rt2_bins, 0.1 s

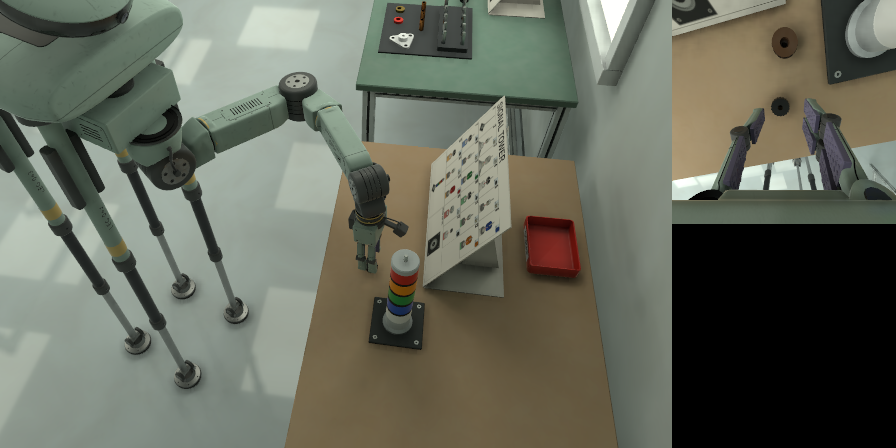R 698 119 66, 6 0 -100, 13 -99 0, 50. Base. Camera 1019 -577 1147, -32 53 -78, 87 49 -2

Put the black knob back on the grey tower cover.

0 128 129 127 127 130 129 149 128 128 128
